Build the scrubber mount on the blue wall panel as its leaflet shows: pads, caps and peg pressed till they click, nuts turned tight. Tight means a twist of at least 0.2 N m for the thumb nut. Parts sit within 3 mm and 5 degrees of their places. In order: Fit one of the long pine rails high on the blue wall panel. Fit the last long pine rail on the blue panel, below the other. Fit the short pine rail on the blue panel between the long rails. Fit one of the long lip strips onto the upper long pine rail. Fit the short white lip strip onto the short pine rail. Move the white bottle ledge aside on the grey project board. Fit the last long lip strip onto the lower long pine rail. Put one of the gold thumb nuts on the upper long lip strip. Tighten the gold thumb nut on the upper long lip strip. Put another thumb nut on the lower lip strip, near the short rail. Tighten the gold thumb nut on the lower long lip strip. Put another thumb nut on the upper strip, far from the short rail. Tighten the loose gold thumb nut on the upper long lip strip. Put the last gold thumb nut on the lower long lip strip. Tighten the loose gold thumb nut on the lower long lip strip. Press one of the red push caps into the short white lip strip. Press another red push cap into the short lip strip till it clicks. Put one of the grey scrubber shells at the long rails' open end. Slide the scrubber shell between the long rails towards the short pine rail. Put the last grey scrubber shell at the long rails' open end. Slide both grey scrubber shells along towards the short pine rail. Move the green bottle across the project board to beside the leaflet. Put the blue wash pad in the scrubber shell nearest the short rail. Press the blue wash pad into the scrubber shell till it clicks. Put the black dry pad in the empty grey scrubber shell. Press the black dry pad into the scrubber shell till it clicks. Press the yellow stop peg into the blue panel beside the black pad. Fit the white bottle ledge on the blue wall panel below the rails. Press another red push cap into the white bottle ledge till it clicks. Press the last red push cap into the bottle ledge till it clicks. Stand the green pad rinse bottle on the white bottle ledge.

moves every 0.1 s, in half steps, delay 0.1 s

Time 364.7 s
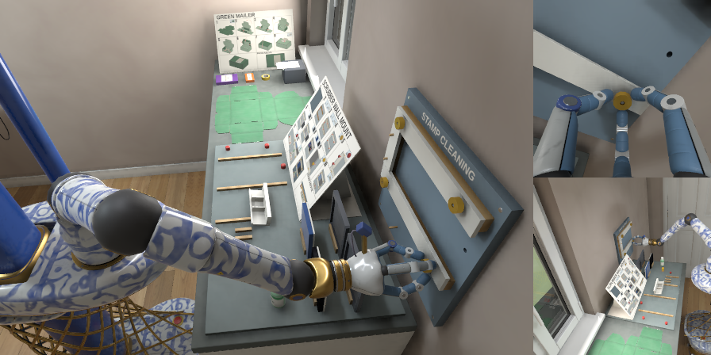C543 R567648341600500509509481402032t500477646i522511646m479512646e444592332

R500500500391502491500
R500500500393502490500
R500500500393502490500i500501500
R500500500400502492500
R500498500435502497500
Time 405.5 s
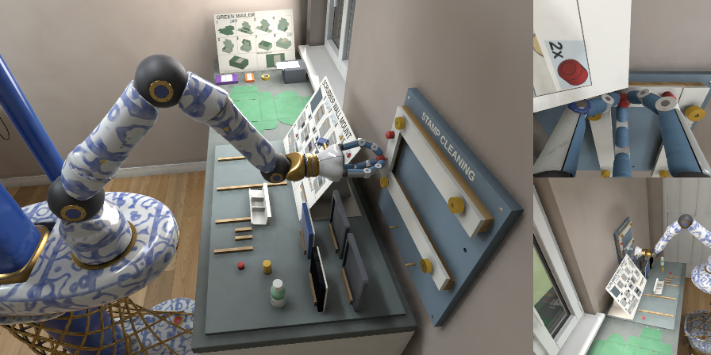C543 R559636408600501507504413450011t500488646i514508646m489506646e445572395

R492500499
hold
hold
R499498498
hold
hold
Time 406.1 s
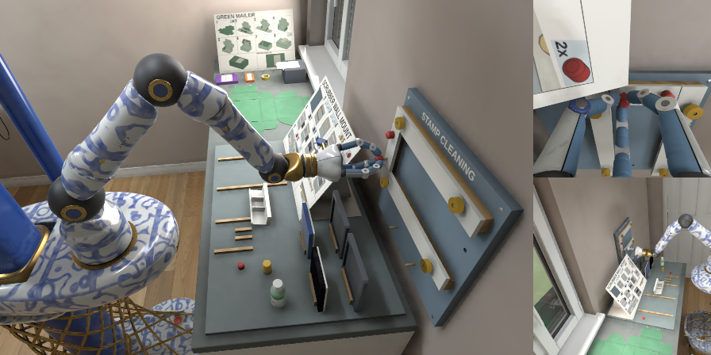C543 R557636408600501507504413450011t500488646i514508646m489506646e444571395

R506500501
R508500501502498499500
R506498501
hold
R502498499
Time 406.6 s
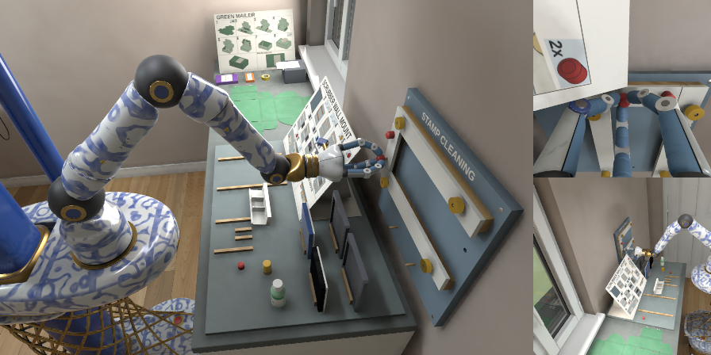C543 R558636408600500508504414450011t500488646i514508646m489506646e445572395

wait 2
R502502499
hold
R500502500
R498500501
R500500503
